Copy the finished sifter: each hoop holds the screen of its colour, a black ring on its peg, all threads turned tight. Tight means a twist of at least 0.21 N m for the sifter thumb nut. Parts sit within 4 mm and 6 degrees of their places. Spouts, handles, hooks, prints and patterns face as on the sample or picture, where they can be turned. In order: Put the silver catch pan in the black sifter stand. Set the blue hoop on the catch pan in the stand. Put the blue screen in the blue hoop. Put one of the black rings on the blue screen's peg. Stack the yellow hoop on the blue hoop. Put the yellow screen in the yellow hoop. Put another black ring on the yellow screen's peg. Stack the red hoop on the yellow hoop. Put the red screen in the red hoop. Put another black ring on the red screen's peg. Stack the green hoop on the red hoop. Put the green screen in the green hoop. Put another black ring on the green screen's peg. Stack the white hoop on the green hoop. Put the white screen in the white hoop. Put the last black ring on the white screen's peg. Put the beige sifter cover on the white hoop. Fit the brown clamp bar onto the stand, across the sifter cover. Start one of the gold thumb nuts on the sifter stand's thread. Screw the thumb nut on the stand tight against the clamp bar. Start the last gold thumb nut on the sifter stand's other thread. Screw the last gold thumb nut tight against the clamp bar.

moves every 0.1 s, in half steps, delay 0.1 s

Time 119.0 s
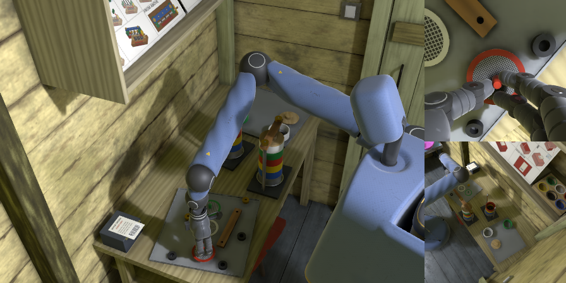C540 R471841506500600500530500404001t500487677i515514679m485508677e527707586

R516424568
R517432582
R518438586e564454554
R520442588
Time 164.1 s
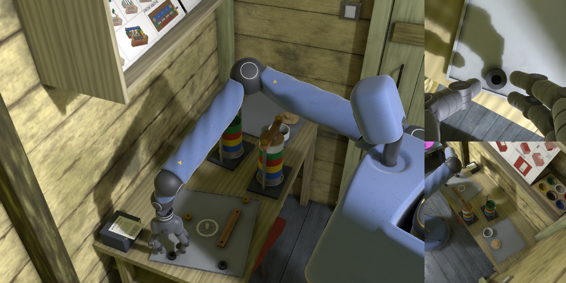C540 R443843506500600500600500504035t500471677i515528678m485528678e518703566

R502508498
R502514500e493524506
R502518500e492536512
R502520500e492540512
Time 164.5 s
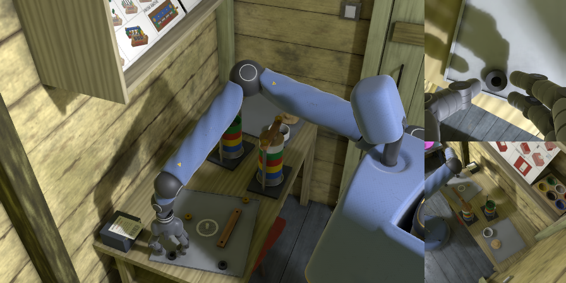C540 R443846506500600500600500504035t500471677i515528678m485528678e517706567

R502520500e494536511
R500514498e495526507
R502510498t500505500i500496500m500496500
R502504500
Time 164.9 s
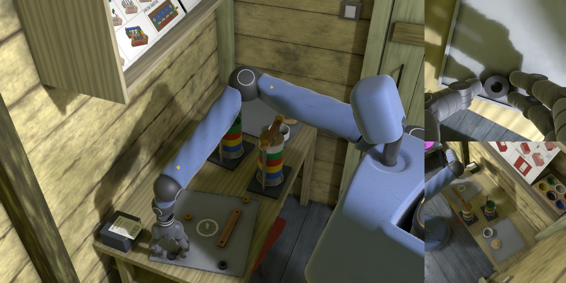C540 R443850506500600500600500504035t500471677i515528678m485528678e516712569

R502506500t500506499m500496500
Rt500506500i500495500m500495500
hold
Rt500499500m500501500
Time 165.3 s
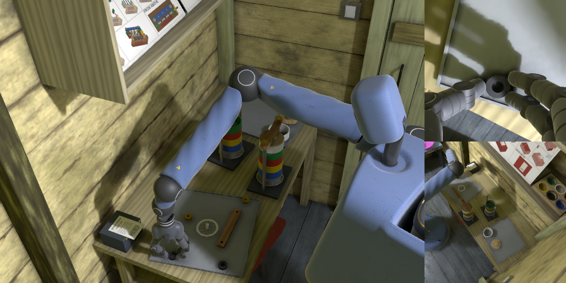C540 R443850506500600500600500504026t500476677i515525678m485524678e516712569

Rt500501500i500499500m500499500
Rt500505498i500498499m500497499
Rt500506498i500497499m500496499
Rt500506498
hold
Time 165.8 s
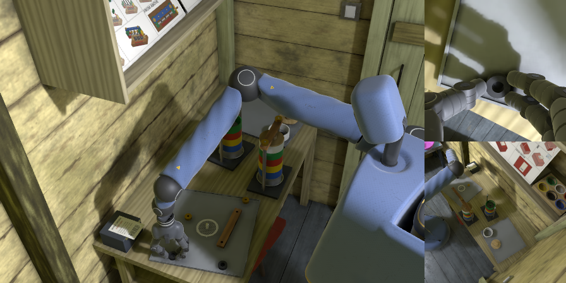C540 R443850506500600500600500504024t500477676i515525677m485524678e516713569

R500502498
R500488498
R502468502500502500500
R506440511500506500500
R513422524500508500500
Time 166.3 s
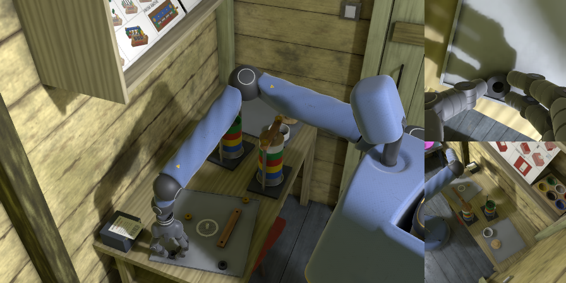C540 R443847506500600500600500503024t500478676i515525678m485524678e517711569

R522420547500514500500
R530428567500518500500
R534436579500520498500e552460565
R536444585500522498500e554464565
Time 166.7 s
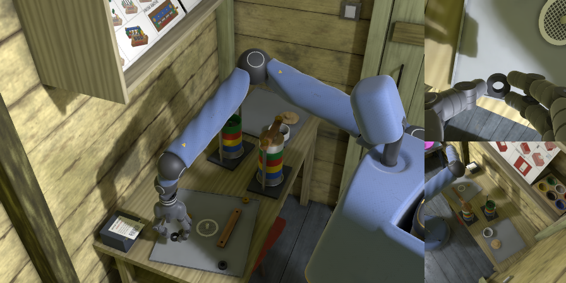C540 R447831516499600500600501493024t500478676i515525678m485524678e525700579

R536446585500522500500e556470566
R536448585500524498500e556474564
R538448584500524498500e557476560
R536448585502524498500e561476557
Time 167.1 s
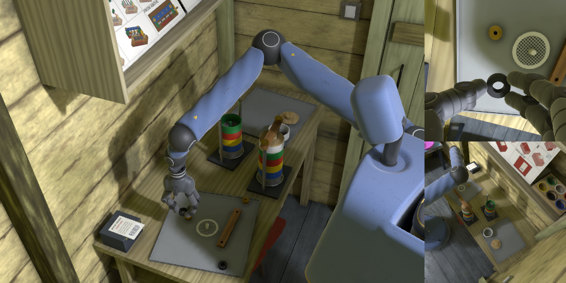C540 R455819535499600500597501476024t500478676i515525678m485524678e538692594

R538450584502526498500e560478553
R536448585500526498500e563476550
R536448587500526500500
R536448585502528500500
